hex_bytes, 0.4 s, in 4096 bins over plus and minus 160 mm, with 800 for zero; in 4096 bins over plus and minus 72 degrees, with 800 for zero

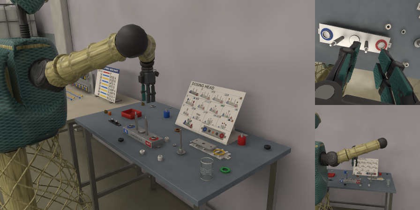R -66 418 1462, -1 100 0, 53 0 -85, 37. Base. Camera 668, -1 30 95, 100 4 0

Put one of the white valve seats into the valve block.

9BD9F1BA07F88007CCAAC800800800
